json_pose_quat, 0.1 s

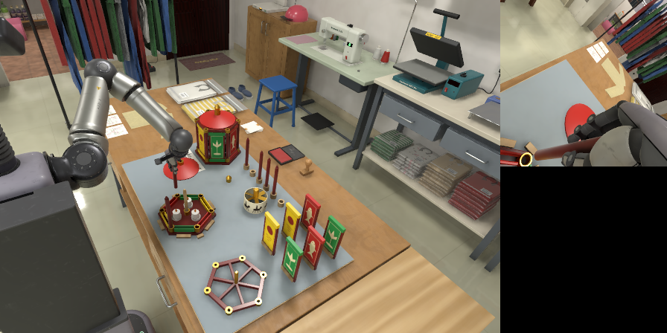R 197 -429 170, -4 -2 -100, 100 -1 -4, 6, tips 13 26 105, 20 45 105, 5 43 106, -9 36 47. Base. Camera -695 -153 931, 64 -44 -63, -53 -85 5
{"arm": {"position": [0.197, -0.429, 0.170], "rotation": [0.006, -0.712, -0.702, 0.022], "gripper": 0.006, "thumb": [0.013, 0.026, 0.105], "index": [0.020, 0.045, 0.105], "middle": [0.005, 0.043, 0.106], "ring": [-0.009, 0.036, 0.047]}, "base": [0.000, 0.000, 0.000]}

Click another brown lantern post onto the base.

{"arm": {"position": [0.197, -0.426, 0.165], "rotation": [0.010, -0.709, -0.705, 0.021], "gripper": 0.000, "thumb": [0.012, 0.035, 0.102], "index": [0.019, 0.041, 0.103], "middle": [0.004, 0.038, 0.103]}}
